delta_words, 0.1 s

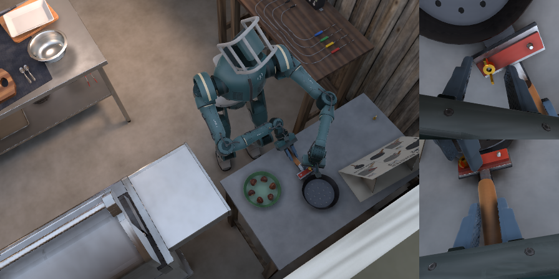R 336 1895 750, 45 58 -68, -83 1 -55, 23. L 414 1890 683, 0 100 -1, -99 0 16, 43. Base. Camera 2849, -5 91 41, 100 6 0

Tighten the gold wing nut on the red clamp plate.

R right 0 close 23 L right 0 ccw 28 B500500500
